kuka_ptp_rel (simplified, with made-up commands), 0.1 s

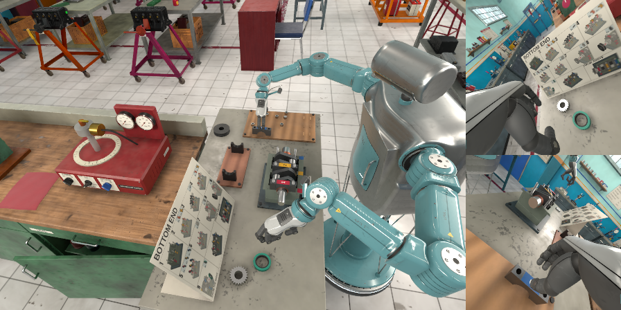R joints 95 57 -97 74 126 -66 -72, 534 -321 71, 0 0 -100, 20 98 0, 28, tips 15 25 125, 24 68 125, 6 68 125. L joints 103 74 -82 114 66 -82 58, 508 384 203, 0 0 -100, -95 -31 0, 31, tips 16 -15 108, 16 -79 109, 6 -44 74. Torso joints 287. Base. Camera 561 781 938, 9 -71 -70, -100 -6 -7

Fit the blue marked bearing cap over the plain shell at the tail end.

R: PTP_REL {A1 -0.16, A2 -0.10, A3 0.14, A4 -0.61, A5 0.11, A6 -0.27, A7 -0.45}
L: GRIP(31.0)
